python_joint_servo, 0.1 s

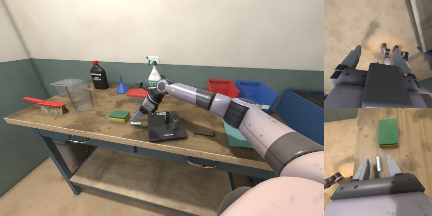R joints 79 41 -73 68 -80 59 -32, 635 -213 954, 40 54 -74, 80 -61 -1, 49. L joints 117 53 -102 80 -76 102 -153, 484 369 1061, 0 0 -100, 0 -100 0, 94. Torso joints 340. Camera 135 -48 1290, 74 -46 -49, -53 -85 0
right.servo_j([1.384, 0.716, -1.277, 1.194, -1.391, 1.027, -0.556])
right.gripper.move(0.049)
left.servo_j([2.038, 0.929, -1.779, 1.396, -1.325, 1.785, -2.676])
left.gripper.move(0.094)
torso.move(0.340)

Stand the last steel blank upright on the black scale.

right.servo_j([1.367, 0.720, -1.281, 1.206, -1.400, 1.006, -0.549])
